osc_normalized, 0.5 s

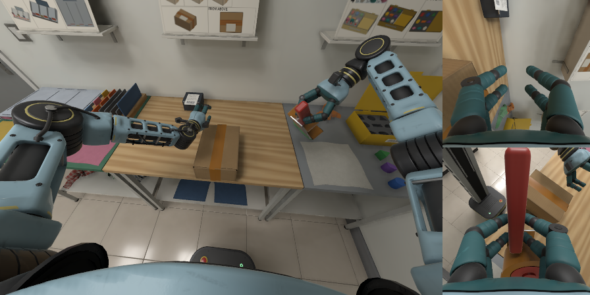R 546 -230 314, -32 58 -75, 80 59 12, 15, tips 18 -16 130, 19 15 130, -19 14 131, -19 -17 131. L 677 134 199, 95 -17 -25, 25 -4 97, 30, tips 19 23 132, 19 -23 132, -19 -23 131, -19 24 132. Base. Head 6 52. Camera 131 7 641, 61 6 -79, 10 -100 0

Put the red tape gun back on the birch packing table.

[-0.006, -0.001, 0.000, 0.000, 0.000, 0.000, 0.99, 0.000, 0.000, 0.000, 0.000, 0.000, 0.000, 0.000, 0.000, 0.000, 0.000, 0.000, 0.000, 0.001, -0.005, 0.001, 0.003, -0.005, 0.000, 0.47, 0.000, 0.000, 0.000, 0.000, 0.000, 0.000, 0.000, 0.000, 0.000, 0.000, 0.000, 0.000, 0.258, 0.018, 0.064, 0.000, 0.000]
